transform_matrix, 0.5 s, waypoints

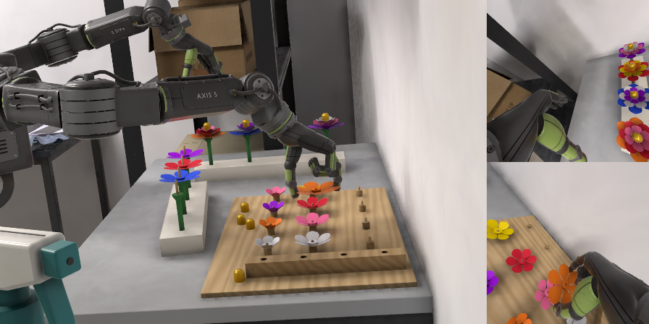R 460 -599 98, 1 -1 -100, 91 -42 1, 43, tips 15 7 124, 15 87 125, 7 43 70, -10 40 63, -22 39 57. L 645 37 236, 0 0 -100, -100 0 0, 96, tips 15 12 123, 21 -106 124, 4 -106 125, -13 -107 122, -28 -104 102. Base. Camera -398 -1589 482, 56 79 -24, 80 -59 -10
right matrix: 0.424 0.906 0.008 0.460 0.906 -0.424 -0.013 -0.599 -0.008 0.013 -1.000 0.098; gripper: 0.043; thumb: 0.015 0.007 0.124; index: 0.015 0.087 0.125; middle: 0.007 0.043 0.070; ring: -0.010 0.040 0.063; little: -0.022 0.039 0.057
left matrix: 0.000 -1.000 -0.002 0.645 -1.000 0.000 0.002 0.037 -0.002 0.002 -1.000 0.236; gripper: 0.096; thumb: 0.015 0.012 0.123; index: 0.021 -0.106 0.124; middle: 0.004 -0.106 0.125; ring: -0.013 -0.107 0.122; little: -0.028 -0.104 0.102
base: 0.000 0.000 0.000

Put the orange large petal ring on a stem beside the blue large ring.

right matrix: -0.133 0.991 0.002 0.359 0.991 0.133 -0.001 -0.515 -0.002 0.002 -1.000 0.139; gripper: 0.029; thumb: 0.015 0.010 0.124; index: 0.015 0.084 0.125; middle: 0.007 0.043 0.071; little: -0.021 0.039 0.057
left matrix: 0.000 -1.000 -0.002 0.646 -1.000 0.000 0.001 0.037 -0.001 0.002 -1.000 0.236
